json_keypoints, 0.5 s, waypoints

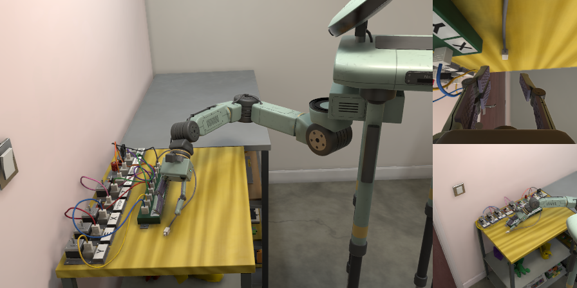R 636 365 69, -4 78 -63, -100 -6 0, 50. Base. Camera 140 1326 754, 30 -86 -42, -95 -31 -5
{"arm": {"points": [641.0, 272.1, 143.8, 670.7, 367.4, 68.5, 600.8, 363.5, 68.6]}, "base": [0.0, 0.0, 0.000]}

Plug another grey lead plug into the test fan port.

{"arm": {"points": [640.3, 285.4, 103.2, 654.3, 379.1, 27.2, 616.4, 376.9, 27.0]}}
